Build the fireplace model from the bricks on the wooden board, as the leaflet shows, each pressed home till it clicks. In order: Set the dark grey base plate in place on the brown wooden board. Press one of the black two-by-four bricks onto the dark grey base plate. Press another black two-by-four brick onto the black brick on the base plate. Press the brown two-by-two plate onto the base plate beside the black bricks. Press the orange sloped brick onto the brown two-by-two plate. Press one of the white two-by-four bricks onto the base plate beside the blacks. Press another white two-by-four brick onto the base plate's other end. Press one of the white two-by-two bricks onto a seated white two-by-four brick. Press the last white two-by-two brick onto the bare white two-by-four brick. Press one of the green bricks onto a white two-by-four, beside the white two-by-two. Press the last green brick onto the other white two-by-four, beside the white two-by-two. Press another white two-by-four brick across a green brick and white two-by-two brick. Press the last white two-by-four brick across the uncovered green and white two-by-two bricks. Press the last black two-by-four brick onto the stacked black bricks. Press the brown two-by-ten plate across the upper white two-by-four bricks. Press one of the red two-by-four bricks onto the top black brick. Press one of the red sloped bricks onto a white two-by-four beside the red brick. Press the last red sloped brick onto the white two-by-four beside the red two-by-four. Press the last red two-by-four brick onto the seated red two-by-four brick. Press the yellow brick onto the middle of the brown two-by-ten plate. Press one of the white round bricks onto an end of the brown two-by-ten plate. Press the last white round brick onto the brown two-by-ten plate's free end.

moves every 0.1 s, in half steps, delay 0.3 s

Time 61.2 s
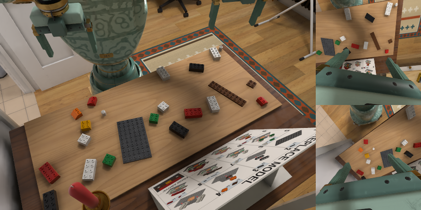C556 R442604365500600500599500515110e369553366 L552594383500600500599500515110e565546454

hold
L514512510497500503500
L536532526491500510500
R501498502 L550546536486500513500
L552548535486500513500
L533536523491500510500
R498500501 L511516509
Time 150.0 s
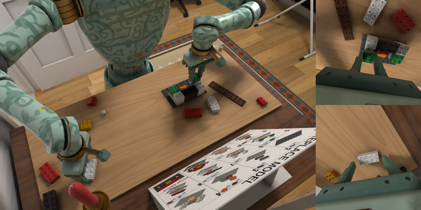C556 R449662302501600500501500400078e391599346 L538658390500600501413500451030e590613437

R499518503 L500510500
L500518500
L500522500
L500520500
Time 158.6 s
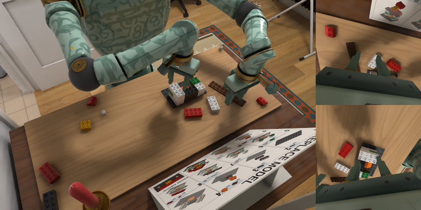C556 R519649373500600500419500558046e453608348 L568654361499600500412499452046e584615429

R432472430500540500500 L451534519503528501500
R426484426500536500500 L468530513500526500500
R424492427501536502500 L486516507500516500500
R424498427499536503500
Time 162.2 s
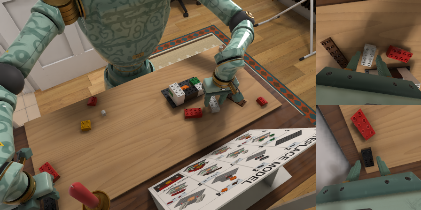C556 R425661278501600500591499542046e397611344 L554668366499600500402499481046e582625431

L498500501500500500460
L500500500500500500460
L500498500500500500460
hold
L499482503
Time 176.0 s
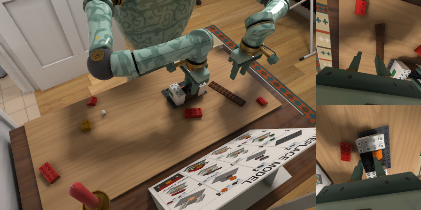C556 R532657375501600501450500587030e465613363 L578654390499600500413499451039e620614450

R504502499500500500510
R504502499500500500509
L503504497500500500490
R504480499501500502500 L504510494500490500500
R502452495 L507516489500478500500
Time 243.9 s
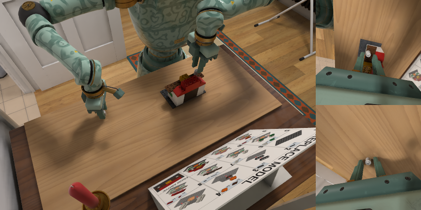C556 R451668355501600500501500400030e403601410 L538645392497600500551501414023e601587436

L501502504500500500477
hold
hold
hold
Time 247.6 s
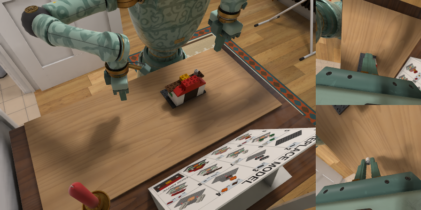C556 R471652362500600499517499401014e410600400 L556634405498600500551501414000e620578448

R599480536502478499500 L524514521
R599486536502478499500
R592500534501478497500 L501504504
R578512530501478497500
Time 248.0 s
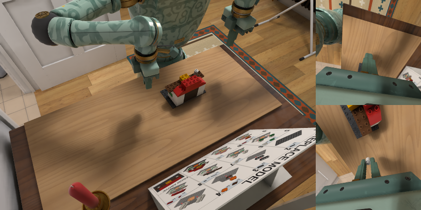C556 R495644371500600499536499407014e424596387 L570637415498600500551501414000e633580459

R546522518
R515526507500496500500
R499518504
R499506504
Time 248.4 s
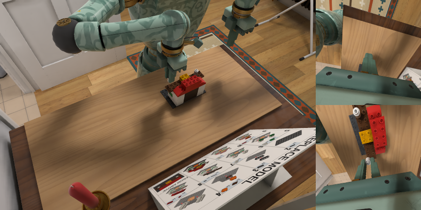C556 R513645377500600500551500414014e442594377 L571637416499600500551501414000e634580459

hold
hold
R503506501
R504510501
R504512501
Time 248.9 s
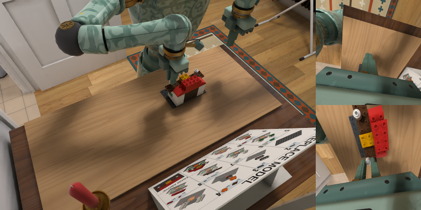C556 R514647377500600500551500414014e444596376 L571637416499600500551501414000e634580459

R503512503
R503516503
R501520504
R501522504
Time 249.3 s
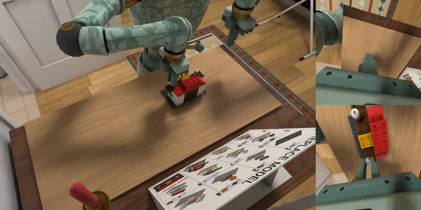C556 R514649377500600500551500414014e444597376 L571637416499600500551501414000e634580459

hold
R501516504
R501510504
L503500501
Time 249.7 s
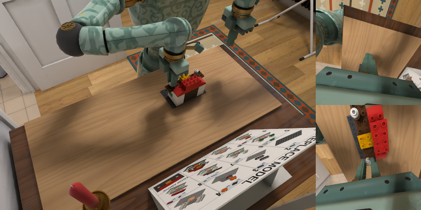C556 R514650377500600499551499414014e444597376 L570637416499600500551501414000e634580459

R501508504
hold
hold
R501504504
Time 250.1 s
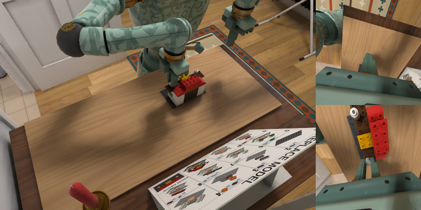C556 R514650377500600500551500414014e444597376 L571637416499600500551501414000e634580459

R501502504
hold
R499502504
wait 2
R501502504
R501506504
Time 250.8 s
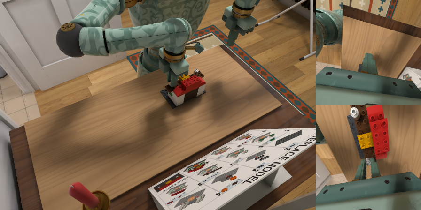C556 R514650377500600500551500414014e444597376 L571637416499600500551501414000e634580459

R501512504
R501518504
R501516504
hold
R501508504
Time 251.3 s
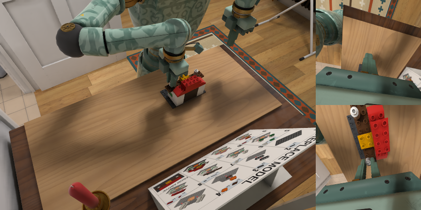C556 R514651377500600500551500414014e444598376 L571637416499600500551501414000e634580459

R503504503
hold
hold
R501502504
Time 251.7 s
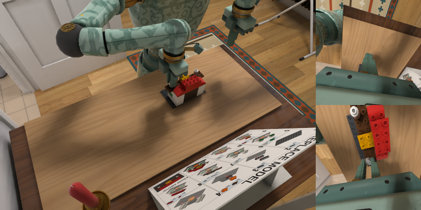C556 R514651377500600500551500414014e444598376 L571637416499600500551501414000e634580459

hold
R501502504500500500510
R503502503500500500509
R503498503 L501502504500500500540
R501474504 L501502504500500500540
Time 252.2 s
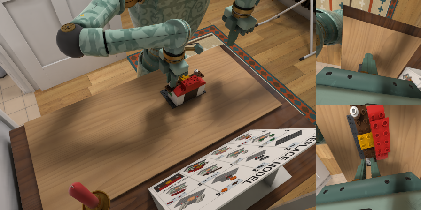C556 R514651377500600500551500414014e444598376 L571637416499600500551501414000e634580459

R496448501 L501502504500500500540
R484434491 L503502503500500500540
R468430481500500500540 L503502503498500501533
R452436472500500500540
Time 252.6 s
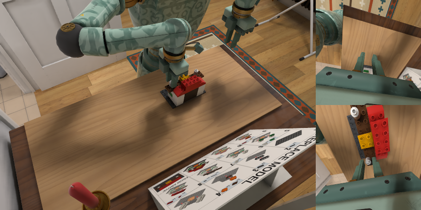C556 R514649377500600500551500414023e444597376 L571637416499600500551501414037e634580459

R442446467500500500540 L501502504500500500500
R436458463498500501524
R436470461
R445490468
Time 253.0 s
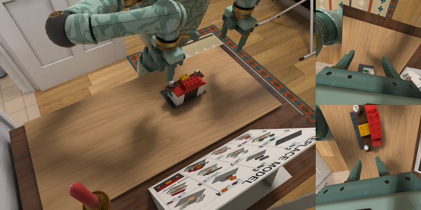C556 R506634372500600500551500414056e437590379 L571637416499600500551500414080e634580460

R461506478
R479508488 L501502504
hold
hold
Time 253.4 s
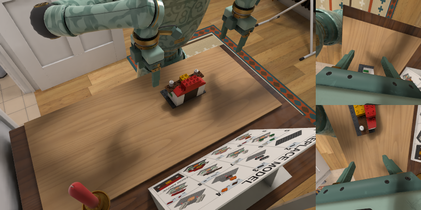C556 R493627364501600499551499414080e427588386 L571637416499600500551501414080e634580460

hold
hold
hold
hold
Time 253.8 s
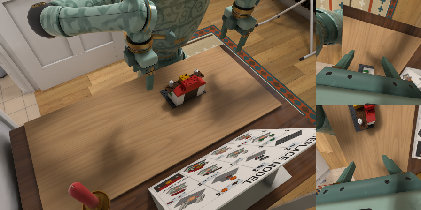C556 R490628362500600499551499414080e425589387 L571637416499600500551501414080e634580460

hold
hold
hold
hold
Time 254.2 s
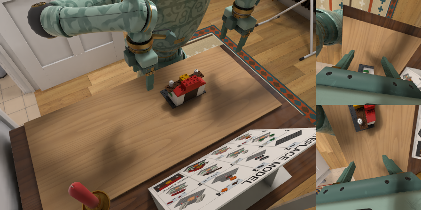C556 R490628362500600499551499414080e425589387 L571637416499600500551501414080e634580459

hold
hold
hold
hold
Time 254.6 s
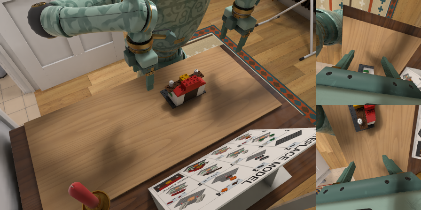C556 R490628362500600499551499414080e425589387 L571637416499600500551501414080e634580459

done
